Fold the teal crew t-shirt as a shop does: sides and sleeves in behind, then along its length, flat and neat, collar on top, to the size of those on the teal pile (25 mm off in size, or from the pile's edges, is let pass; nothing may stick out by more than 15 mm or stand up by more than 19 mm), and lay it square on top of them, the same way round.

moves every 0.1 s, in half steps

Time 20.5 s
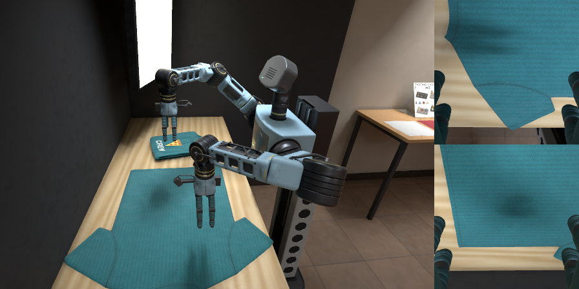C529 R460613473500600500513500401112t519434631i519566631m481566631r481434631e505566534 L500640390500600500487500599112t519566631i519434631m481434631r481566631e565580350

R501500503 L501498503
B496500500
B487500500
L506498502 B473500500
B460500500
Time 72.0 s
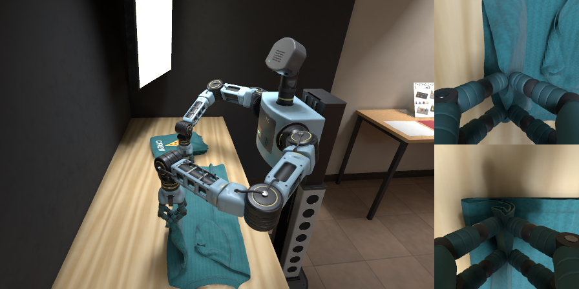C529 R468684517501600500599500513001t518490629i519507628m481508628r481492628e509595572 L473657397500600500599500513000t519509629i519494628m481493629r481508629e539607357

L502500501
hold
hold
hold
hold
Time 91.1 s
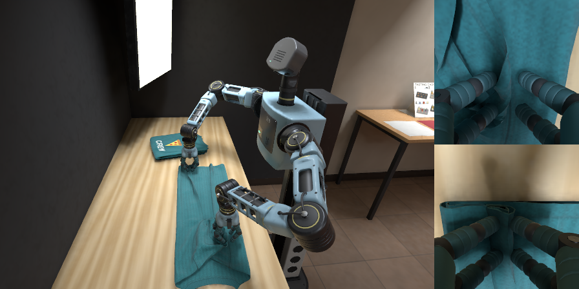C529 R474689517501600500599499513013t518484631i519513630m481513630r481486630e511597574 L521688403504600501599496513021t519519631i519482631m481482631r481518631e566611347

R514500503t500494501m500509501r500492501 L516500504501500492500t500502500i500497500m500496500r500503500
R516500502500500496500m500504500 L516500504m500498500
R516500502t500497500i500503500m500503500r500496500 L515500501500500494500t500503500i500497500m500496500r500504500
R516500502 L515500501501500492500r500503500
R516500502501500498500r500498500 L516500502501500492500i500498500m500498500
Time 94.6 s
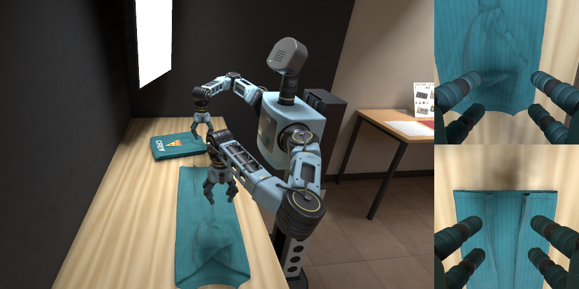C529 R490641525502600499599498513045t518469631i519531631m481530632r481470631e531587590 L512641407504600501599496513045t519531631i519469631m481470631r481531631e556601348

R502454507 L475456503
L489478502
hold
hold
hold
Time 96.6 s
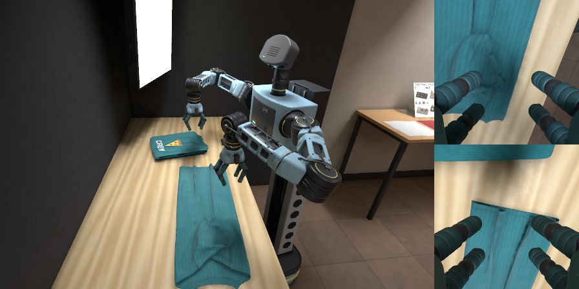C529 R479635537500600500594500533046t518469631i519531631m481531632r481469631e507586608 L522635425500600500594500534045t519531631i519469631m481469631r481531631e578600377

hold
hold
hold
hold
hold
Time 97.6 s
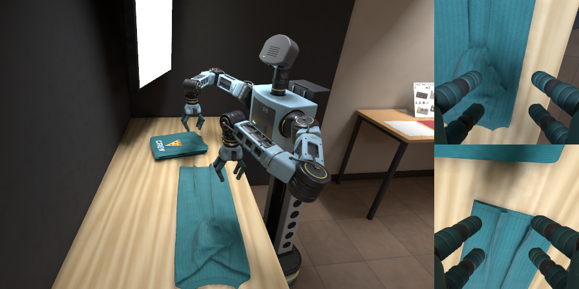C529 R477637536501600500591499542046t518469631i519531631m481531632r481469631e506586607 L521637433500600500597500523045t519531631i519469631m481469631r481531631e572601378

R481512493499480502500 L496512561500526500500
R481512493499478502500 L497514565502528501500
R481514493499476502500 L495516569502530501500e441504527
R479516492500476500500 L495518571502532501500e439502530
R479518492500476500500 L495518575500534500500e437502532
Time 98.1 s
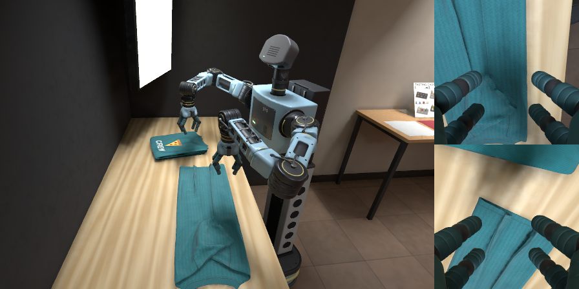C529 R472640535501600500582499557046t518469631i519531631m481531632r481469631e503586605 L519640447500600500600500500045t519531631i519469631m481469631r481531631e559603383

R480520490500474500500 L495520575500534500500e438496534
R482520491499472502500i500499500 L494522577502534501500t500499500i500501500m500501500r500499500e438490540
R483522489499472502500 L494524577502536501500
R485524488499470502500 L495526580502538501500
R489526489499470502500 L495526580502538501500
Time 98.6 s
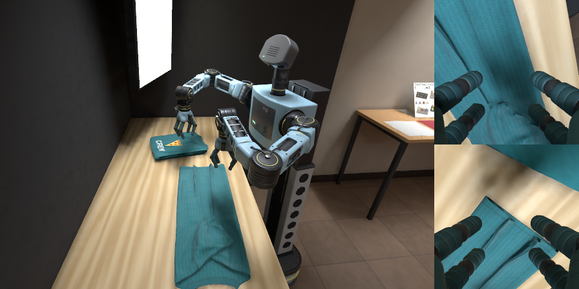C529 R467645532500600500568499573045t518469631i519530631m481531632r481469631e500586602 L517646465500600500596499473044t519530631i519470631m481470631r481530631e545603393

R492526488499470502500t500501500m500499500r500501500 L495528580502538501500
R494528487499470502500 L498528578502540501500
R498530489500470500500 L498530578502540501500
R501530487500470500500 L497532576501540503500
R504532489500470500500i500499500 L497534576501540503500r500499500
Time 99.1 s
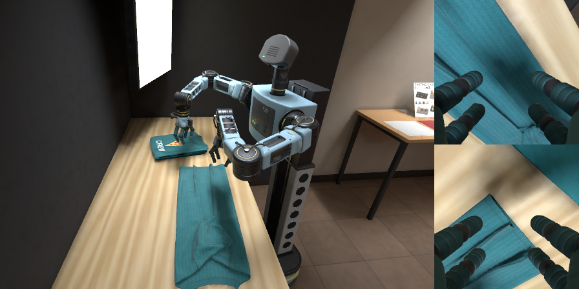C529 R466652530500600500550500587044t518470631i519530631m481530632r481470631e497588599 L516653482500600500584500446044t519530631i519470631m481470631r481530631e533606407

R505534487498470499500 L496536573502540501500
R506536485498470499500 L498536574502540501500
R504536484499470502500 L496536571502540501500
R505538482499470502500t500501500 L498538568502538501500t500499500i500502500m500502500r500498500
R505538482499472502500e487504482 L499538566502538501500i500501500m500501500r500499500
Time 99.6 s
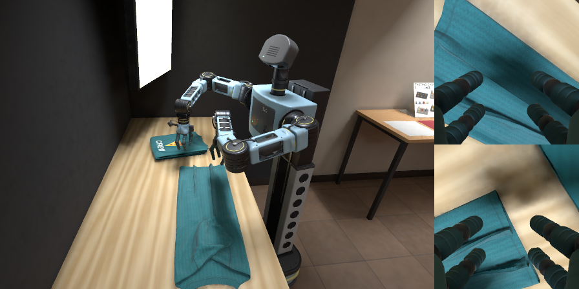C529 R466660527500600500528500596043t518470631i519530631m481530632r481470631e495590597 L515661498501600500564499423043t519530631i519470631m481470631r481529631e526609422

R505540482500472500500 L499540564502538501500e484506560
R505540482500474500500 L498540561501536503500e487504557
R505538482500474500500i500499500m500499500r500501500 L499538559501534503500
R506540483499474502500 L500538556502534501500
R505540482499476502500 L500536551502532501500
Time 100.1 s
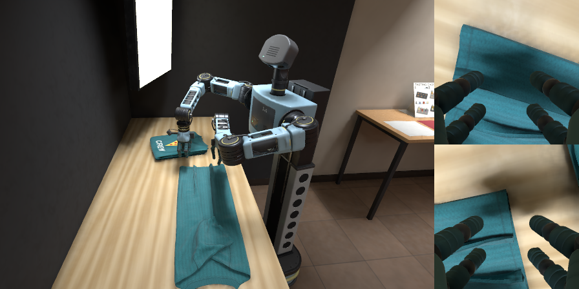C529 R467670523500600500508500600042t518471631i519529631m481530632r481471631e492591592 L514670512500600500541500409042t519529631i519471631m481471631r481529631e524611435

R505538482500478500500 L499536547502530501500
R505536482500478500500t500501500 L500534545502528501500t500499500i500501500m500501500
R506532485500480500500 L500532540502526501500
R506530485499480502500 L501530537500524500500
R505528487499482502500 L502528535500522500500
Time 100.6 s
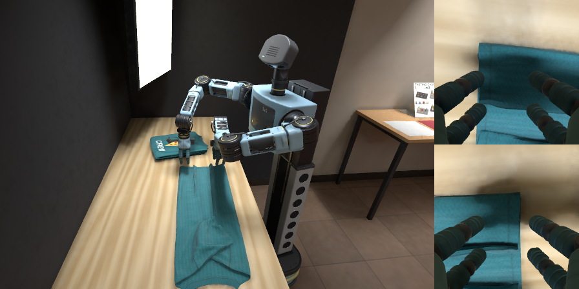C529 R467677520500600500492500600041t518472631i519529631m481529632r481471631e489594588 L513678521501600500521500402041t519529631i519471631m481471631r481529631e524614445

R504526489499486502500 L502524529502520501500
R504516491500492500500 L502516518501514503500
R502508494500496500500
hold
hold
L503498499
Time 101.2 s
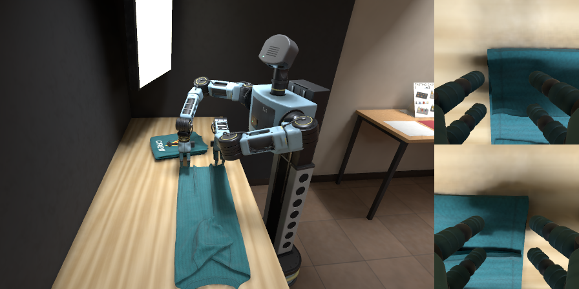C529 R468681519500600500487500599041t518472631i519529631m481529632r481471631e488595586 L513680525500600500513500401041t519528631i519471631m481471631r481529631e524615450

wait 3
L503498497
R501498498
hold
hold
R503498499
hold
R503502499 L503502499
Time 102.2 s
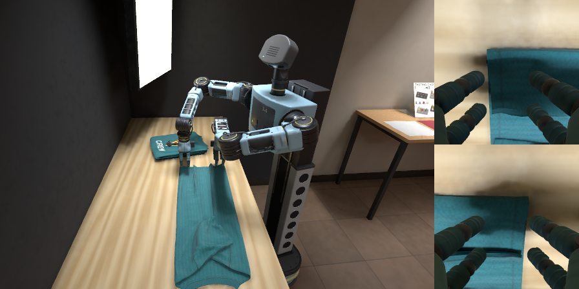C529 R467680518500600500487500599041t518472631i519529631m481529632r481471631e488595586 L513680524500600500513500401041t519528631i519471631m481471631r481529631e524615449

R503508497 L501510496
R504516495 L503518493
R504522491 L504524491
R504524491 L504526491
R504526491 L504526491501500498500
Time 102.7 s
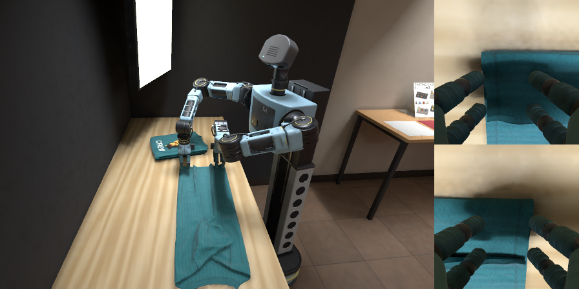C529 R468684517500600500487500599041t518472631i519529631m481529632r481471631e487597584 L514684523500600500513500401041t519528631i519471631m481471631r481529631e525617449

R503524493 L504526491
R503522493 L504524491
R504516495 L503516493
R503508497 L501508496
hold
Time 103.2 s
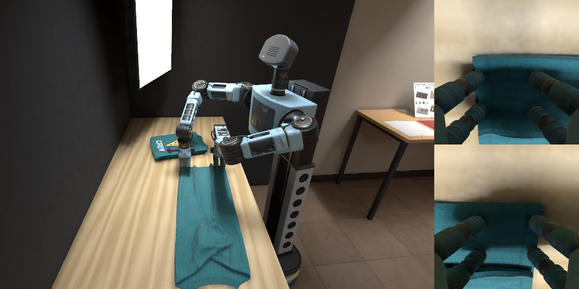C529 R468689516500600500487500599041t518472631i519529631m481529632r481471631e487599582 L514689522501600500513500401041t519528631i519471631m481471631r481529631e525619448

hold
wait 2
R503500499 L503500499
R503502499 L503502499
R503504499 L503504499
R503504499 L503506499
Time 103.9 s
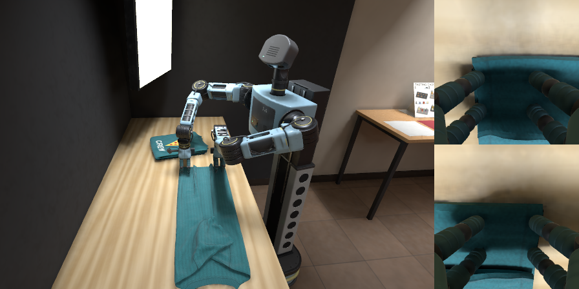C529 R468689516500600500487500599041t518472631i519529631m481529632r481471631e487599582 L514689522501600500513500401041t519528631i519471631m481471631r481529631e525619448

R503504499
R503504499 L503504499
R503504499 L503504499
R503504499 L503506499
R503506499 L503506499
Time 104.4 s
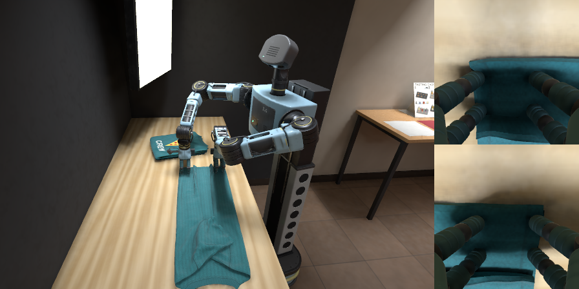C529 R468690516500600500487500599041t518472631i519529631m481529632r481471631e486600581 L514691522501600500513500401041t519528631i519471631m481471631r481529631e526620448

L503506499
Rm500499500
Rm500499499
Rt500503499i500496499m500495499r500504499 Lt500497499i500504499m500504499r500496499
Rt500507499i500490498m500490498r500510498 L501504498t500493498i500510498m500510498r500490498
Rt500510497i500485496m500485496r500515496 Lt500490497i500515496m500515496r500485496
R503504499t500509498i500487497m500487497r500513497 Lt500491498m500513497
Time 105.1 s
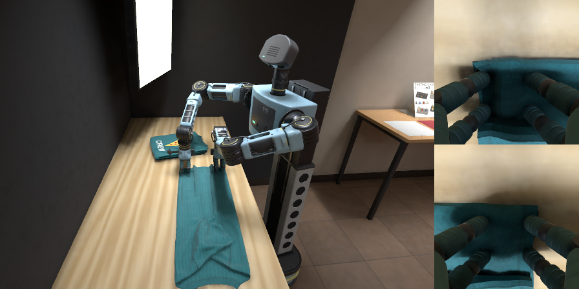C529 R468691516500600500487500599028t518477630i519522630m481522630r481478630e486600581 L514691522500600500513500401027t519523630i519479630m481478629r481522630e526620448

Rt500505499i500493499m500493499r500507499 Lt500495500i500506499m500507499r500493499
Rt500502501i500499501m500499501r500501501 L503502499i500501501m500501501r500498501
Ri500502501m500502501r500498501 Lt500500501i500498502m500498502r500501502
R502502501t500500501i500502501m500502501r500498501 Lt500500501
Ri500502501m500502501r500498501 L502504501i500498501m500498501r500502501
Li500498501m500497501
Ri500502501m500503501r500498501 Lr500502501
R502504501i500502501r500498501 L503504499i500498501m500497502
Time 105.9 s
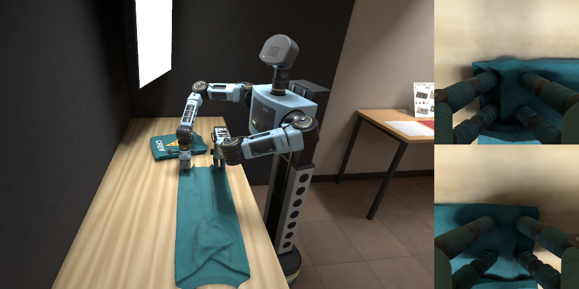C529 R468691516500600500487500599019t518482630i519517629m481517629r481482630e486600581 L514691522500600500513500401019t519518630i519483630m481484630r481517630e526620448

Rt500499501i500503501m500503501r500497501 Lt500501501i500498501m500497502r500503501
R501504498t500497501i500505502m500505502r500496501 L503504497t500503501i500496501m500495502r500505501
Rt500496501r500495501 L501504496t500504501i500495501m500494501r500506501
R501504496i500505501m500505501 L502504494i500495501m500494501
Rt500498501i500503501m500503501r500498501 Lt500502501i500497501r500503502
R501504496i500503501m500503501r500498501 L502504494m500496502
R501504496t500501500i500498500m500498500r500502500 L502504494t500498500i500503500m500501501r500498500
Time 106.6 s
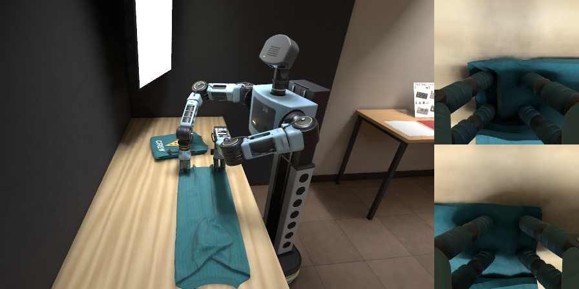C529 R468691515500600500487500599023t518480631i519520630m481520630r481480631e486600580 L514691521500600500513500401024t519520631i519479631m481481630r481519631e526620447

R501504496t500506498i500490497m500490497r500510497 L502504494t500493498i500511497m500510498r500491497
R502504494t500511496i500483494m500483494r500517494 L502504494t500488496i500519493m500518494r500484494
Rt500512496i500482493m500482493r500517493 L502504494t500488496i500519493m500519493r500482493
R503500497t500509497i500486495m500486495r500513495 L502502494t500490496i500514494m500514494
R503500497t500507498i500491497r500510496 Lt500493498i500509497m500510496r500489496
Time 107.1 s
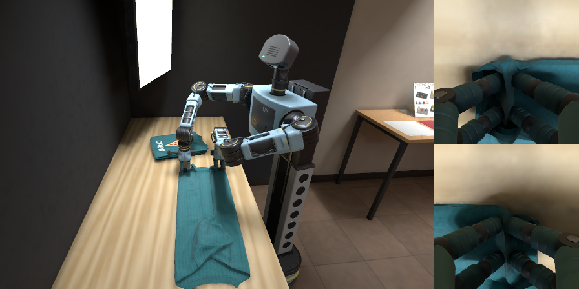C529 R468692514500600500487500599001t519489628i519506626m481508627r481491627e486601580 L514691520501600500513500401002t519511628i519493627m481492627r481509628e526620446

R503502497m500490496 L503502497i500509497m500511496r500489496
Ri500492497m500489496r500511496 L501504496t500493498
R502502494t500507498i500491497 L502504494t500492497i500511495m500512495r500488495
R502504494 L502504494i500511495
R502504494i500490496m500488495r500512495 L503504493
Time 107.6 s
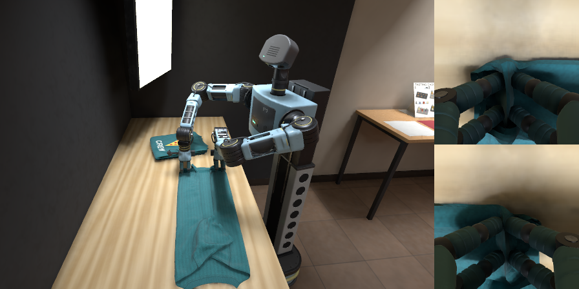C529 R468692514500600500487500599000t519490629i519506627m481508628r481491628e486601579 L514691520501600500513500401001t519510629i519493628m481492628r481509628e526620446

R502504494t500508497 Lt500492497
R502504494m500487495 L503504493
R502504494i500489495 Lr500487495
R502504494r500513494 L501504492
R502504494m500487494 Li500512495m500513495
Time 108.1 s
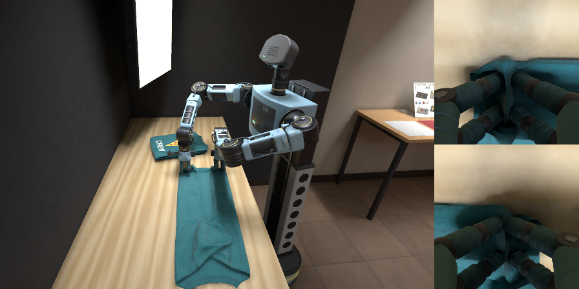C529 R468691513500600500487500599000t519490629i519506628m481508628r481491629e485601578 L514691519500600500513500401001t519510629i519493628m481491628r481508629e526620445

Lt500492497
hold
Lt500491497m500514494r500487494
L501506496
hold
Lt500491496i500513494
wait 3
R501494496 L502496494
R502484494 L501486492
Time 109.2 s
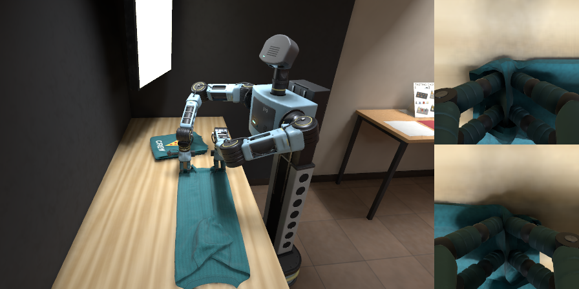C529 R468691513500600500487500599000t518490629i519506628m481508628r481491629e485601578 L514691518501600500513500401001t519510629i519492628m481491629r481509629e526620444

R501472492 L502474490499500502500
R502464490 L502466490
R505460487 L505460487r500486493
R506458483 L505460482
R505456476 L505458476
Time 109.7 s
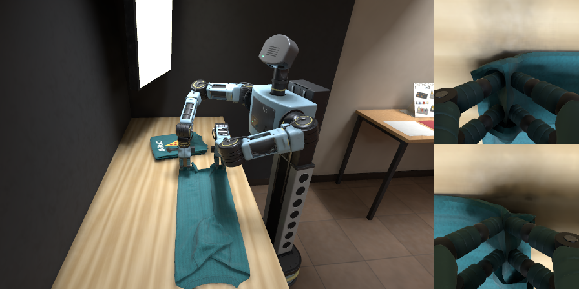C529 R468683510500600500487500599000t518490629i519506628m481508628r481491629e485598578 L515683516500600500513500401001t519510629i519492628m481492629r481509629e525617441

R505456470 L504458472
R505458465t500509497 L504458467
R505458464 L505458464
R506460462 L506460462
R506462462i500488494m500486494r500514494 L507462460
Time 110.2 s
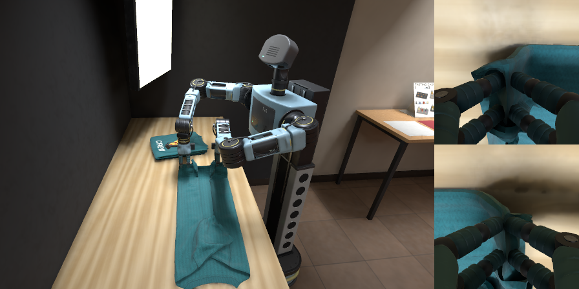C529 R469674502500600500487500599000t518491629i519507628m481508628r481491629e484595574 L515674508499600500513500401001t519510629i519492628m481492629r481509629e524613433

R507462460t500509496 L507464460
R507464460 L509466460
R507468460i500487494 L509468460
R506470462 L508470462
R506474462r500515493 L505474464
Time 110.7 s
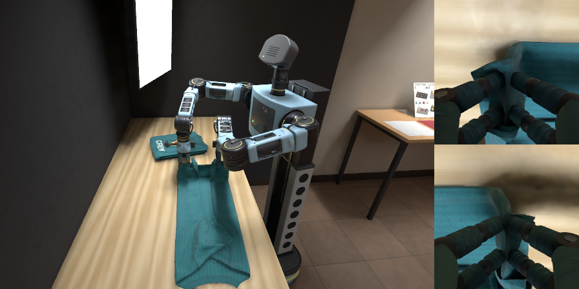C529 R470667494500600500487500599000t518491629i519506628m481508629r481491629e482592567 L516667500500600500513500401001t519510629i519492628m481492629r481509629e526610425

R507476464 L505478465
R506480468 L506480468
R505484474 L506484472
R505488482 L505490482
hold
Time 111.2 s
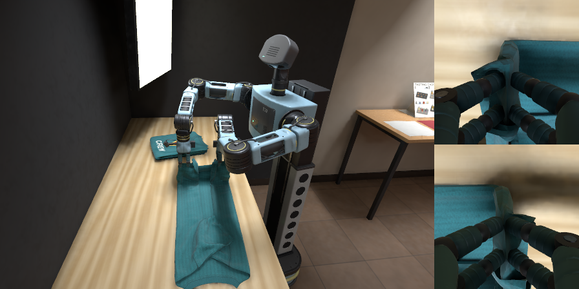C529 R471663488500600500487500599000t518491629i519506628m481508629r481491629e482591562 L517664494500600500513500401001t519510629i519492628m481492629r481509629e527608418

hold
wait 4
L502500501
hold
hold
R504492489 L504492489
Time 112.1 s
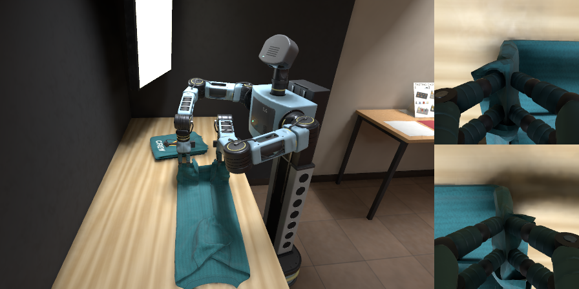C529 R471663488500600500487500599000t518491629i519506628m481508629r481491629e482591562 L517664494500600500513500401001t519510629i519492628m481492629r481509629e527608418

R505482476 L505482476e507482475
R507474464 L507474464e512482468
R507468458 L507468458e516478459
R510464452e501482458 L509464454
R508460450 L508462450
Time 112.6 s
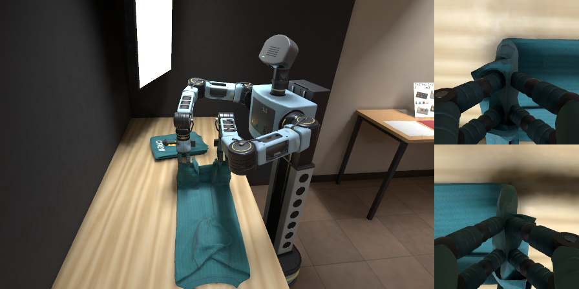C529 R472657480500600500487500599000t518491629i519506628m481508629r481491629e482589555 L518657486500600500513500401001t519510629i519492628m481492629r481509629e530604411

R508458445 L508458445
R509458443 L509458442
R510454440 L508454439
R511454438 L510454440
R511454438 L510454440
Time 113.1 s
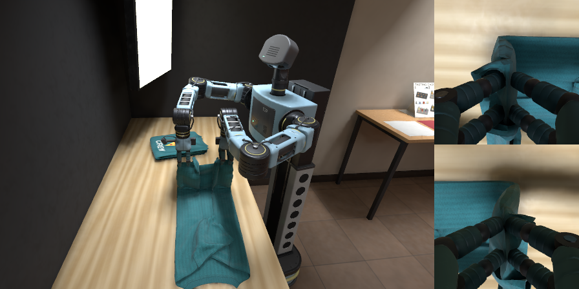C529 R474648467500600501487500599000t518491629i519506628m481508629r481491629e483585543 L520648473499600500513501401001t519510629i519492628m481492629r481509629e538599400

R508454439 L510454440
R509452442 L507454441
R509454442 L509454443
R511456444497498501500 L509456443
R509460448 L509458448
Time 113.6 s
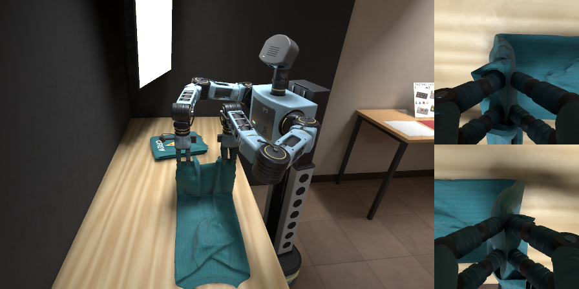C529 R475638453500600500486500599000t518491629i519506628m481508629r481491629e487582530 L521638459499600500513501401001t519510629i519492628m481492629r481509629e548595390

R508462452 L508462452
R506464455499500502500 L506464455
R506468462 L504468461
R506474468 L506474468
R505482482 L505484482
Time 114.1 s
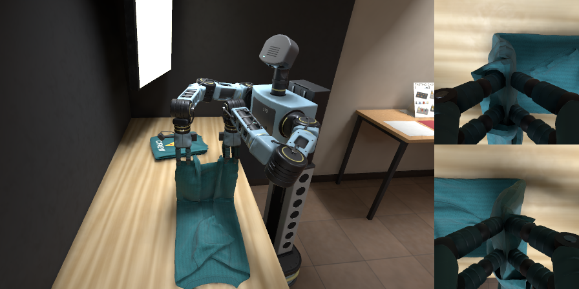C529 R476631444500600500486500599000t518491629i519506628m481508629r481491629e494580519 L523631450500600500513500401001t519510629i519492628m481492629r481509629e557593384

L503492493
hold
hold
R501500503
hold
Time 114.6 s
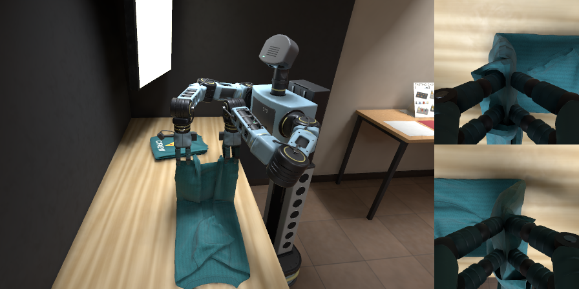C529 R476630443500600500486500599000t518491629i519506628m481508629r481491629e494580518 L522630449500600500513500401001t519510629i519492628m481492629r481509629e558592384

hold
L502498505
hold
hold
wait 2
L500500504
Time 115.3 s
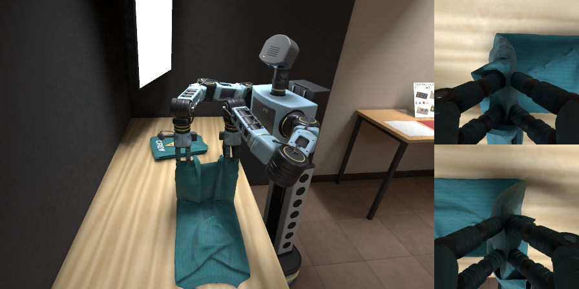C529 R476631443500600500486500599000t518491629i519506628m481508629r481491629e495580518 L523630449500600500513500401001t519510629i519492628m481492629r481509629e557592384

R500498504 B500501500
R502498507 L500498506
R501498509 L501498509 B501502500
R500498511 L500498511 B501503500
R499498513 L499500513 B501505500
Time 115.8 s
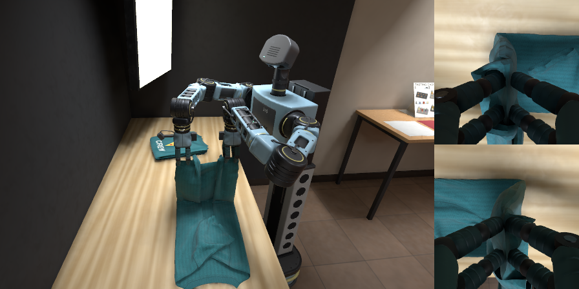C529 R476630443500600500486500599000t518491629i519506628m481508629r481491629e494580518 L522630450500600500513500401001t519510629i519492628m481492629r481509629e556592384

R501498513 L499500513 B501505500
R501498515 L501498515 B501506500
R499498519 L500498517 B501506500
R499500521 L499498521 B501507500
R500498522 L500500522 B502508500
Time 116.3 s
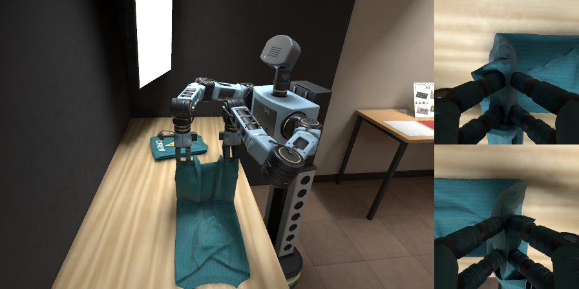C529 R476630443499600500486500599000t518491629i519506628m481508629r481491629e493579518 L522630449500600500513500401001t519510629i519492628m481492629r481509629e554592382

R498498523 L500500523 B502509500
R500498523 L500500523 B502510500
R498500527 L497498525 B502510500
R499498530 L498498527 B502511500
R497498531 L497498531 B502511500
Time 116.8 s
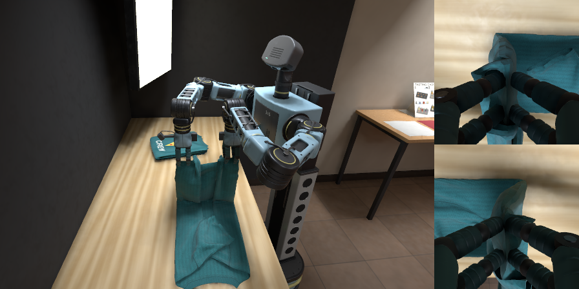C529 R476630443499600500486500599000t518491629i519506628m481508629r481491629e491579518 L523630449500600500513500401001t519510629i519492628m481492629r481509629e550592380

R497498531 L499498532 B502512500
R499500532 L499498532 B503512500
R498500533 L498500533 B503513500
R497500535 L495500535e476488523 B503514500
R497498535e492496531 L497500537e474488524 B503515500
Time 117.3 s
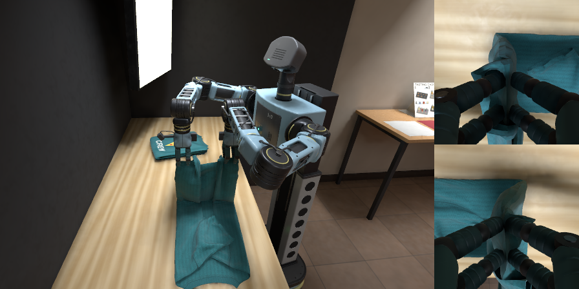C529 R476631443499600500486500599000t518491629i519506628m481508629r481491629e489579519 L522631449500600500513500401001t519510629i519492628m481492629r481509629e545591378

R499498536e492494531 L499498536e475492527 B503515500
R497498537 L498498538 B503515500
R496498539 L497500537 B503515500
R495498541 L496500539 B503516500
R497498542 L495498541 B503516500
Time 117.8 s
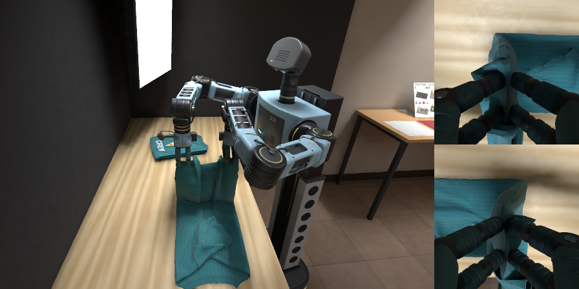C529 R476630443499600499486500599000t518491629i519506628m481508629r481491629e488578518 L522630449500600500513500401001t519510629i519492628m481492629r481509629e540589376

R497500542 L497498542 B503516500
R497500542 L497498542 B504517500
R496500544 L497500542 B504517500
R497498542 L497500542 B503517500
R497498542 L497500542 B503517500
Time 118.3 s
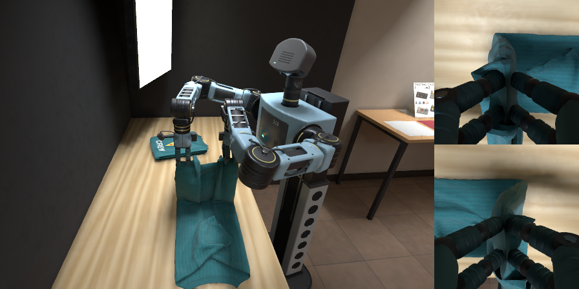C529 R476631443499600500486500599000t518491629i519506628m481508629r481491629e488578519 L522631449500600500513500401001t519510629i519492628m481492629r481509629e536588375

R497498542 L498498544 B504518500
R497498542 L497498542 B504518500
R495500541 L495500541 B503517500
R496500544 L495500541 B503517500
R496498544 L498498544 B504517500
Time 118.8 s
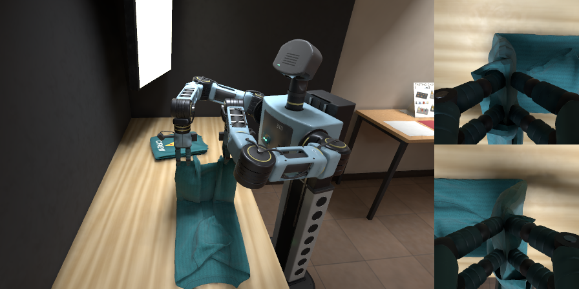C529 R477631443499600499486500599000t518491629i519506628m481508629r481491629e490578518 L523630449500600500513500401001t519510629i519492628m481492629r481509629e533587375

R496498544 L496498544 B504518499
R496498539 L495500541 B504517500
R498500540 L498500540 B503517500
R498498540 L498500540 B503517500
R497498542 L500498540 B503517500
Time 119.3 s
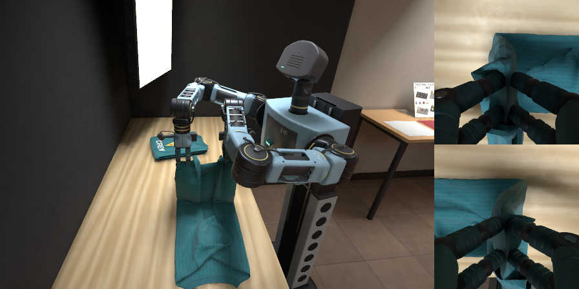C529 R477630443500600499486501599000t518491629i519506628m481508629r481491629e492579518 L523630449500600500513500401001t519510629i519492628m481492629r481509629e531587374

R498498540 L498498538 B504516500
R497500537 L497498537 B503516500
R497500537 L497500537 B503516500
R499498536 L497500535e496492533 B503515500
R500498534 L500498534 B503514500
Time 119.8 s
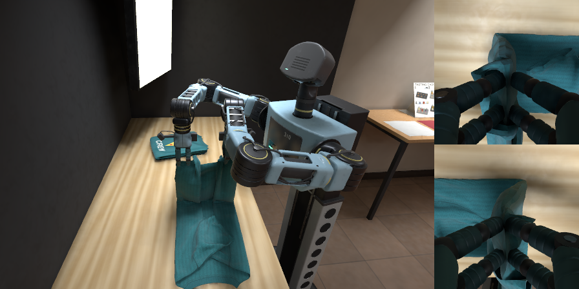C529 R477630443499600500486500599000t518491629i519506628m481508629r481491629e495580517 L523630449500600499513499401001t519510629i519492628m481492629r481509629e531586374

R498498533 L498498533 B503514500
R498498533e510496523 L498498533 B503514500
R499498532 L499500530 B503514500
R498498527 L499500530 B503513500
R500498528 L500500528 B502512500
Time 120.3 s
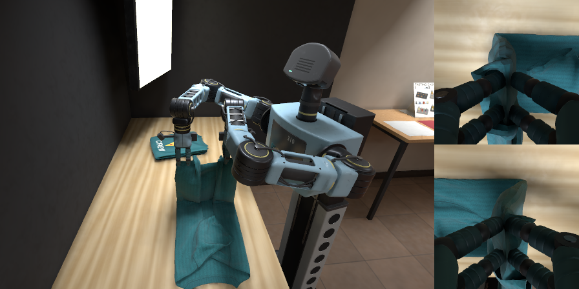C529 R476630442500600500486500599000t518491629i519506628m481508629r481491629e499580516 L523630449500600500513500401001t519510629i519492628m481492629r481509629e531585374

R498498527 L498498527 B502511500
R498498527 L499498525 B502511500
R500498523 L500498523 B502510500
R500500522 L499500521 B502510500
R501498520 L499498519 B502509500
